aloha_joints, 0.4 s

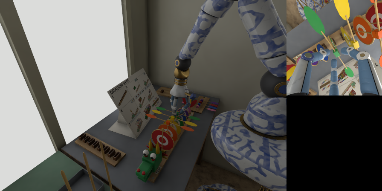R joints -2 25 -10 128 21 30 -56, 407 -19 152, -1 10 -99, 86 50 4, 31, tips 0 -21 147, 25 14 147, -18 10 147. Torso joints 575. Base. Camera 186 618 592, 50 -73 -46, -84 -55 -4
[-0.028, 0.443, -0.176, 2.241, 0.364, 0.516, -0.985, 0.22, 0.000, -0.021, 0.147, 0.025, 0.014, 0.147, -0.018, 0.010, 0.147, 0.575, 0.000, 0.000, 0.000]

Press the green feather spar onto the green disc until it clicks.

[-0.086, 0.399, -0.212, 2.246, 0.312, 0.538, -0.912, 0.16, 0.000, -0.017, 0.147, 0.019, 0.011, 0.147, -0.014, 0.009, 0.147, 0.575, 0.000, 0.000, 0.000]
